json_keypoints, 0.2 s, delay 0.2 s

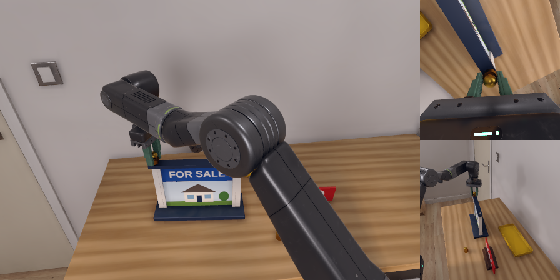R 586 456 221, 0 0 -100, -91 42 0, 29. Camera -43 293 682, 84 -1 -54, -3 -100 -3
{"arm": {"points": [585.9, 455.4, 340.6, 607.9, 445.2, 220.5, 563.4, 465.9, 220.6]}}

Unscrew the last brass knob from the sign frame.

{"arm": {"points": [585.2, 455.7, 341.3, 595.1, 461.0, 221.4, 576.2, 451.5, 221.2]}}
